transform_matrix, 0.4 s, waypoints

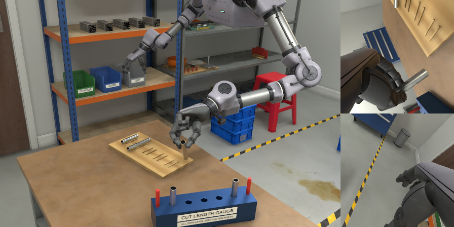R 322 -453 63, 0 0 -100, 100 0 0, 96, tips 15 -12 123, 26 105 124, 5 106 125, -16 106 122, -40 102 103. L 426 495 129, 49 76 -43, -80 59 13, 10, tips 15 -33 124, 22 -59 125, 5 -58 125, -12 -43 56, -28 -40 52. Base. Camera 789 1317 631, -33 -85 -41, -94 35 2
right matrix: 0.000 1.000 0.000 0.322 1.000 0.000 0.002 -0.453 0.002 0.000 -1.000 0.063; gripper: 0.096; thumb: 0.015 -0.012 0.123; index: 0.026 0.105 0.124; middle: 0.005 0.106 0.125; ring: -0.016 0.106 0.122; little: -0.040 0.102 0.103
left matrix: -0.348 -0.799 0.491 0.426 -0.282 0.588 0.758 0.495 -0.894 0.125 -0.430 0.129; gripper: 0.010; thumb: 0.015 -0.033 0.124; index: 0.022 -0.059 0.125; middle: 0.005 -0.058 0.125; ring: -0.012 -0.043 0.056; little: -0.028 -0.040 0.052
base: 0.000 0.000 0.000

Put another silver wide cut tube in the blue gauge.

right matrix: 0.000 1.000 0.000 0.322 1.000 0.000 0.001 -0.453 0.001 0.000 -1.000 0.063
left matrix: -0.207 -0.944 0.257 0.405 -0.199 0.297 0.934 0.631 -0.958 0.142 -0.250 0.139; gripper: 0.000; thumb: 0.017 -0.052 0.118; index: 0.021 -0.050 0.122; middle: 0.005 -0.049 0.121; little: -0.027 -0.040 0.052
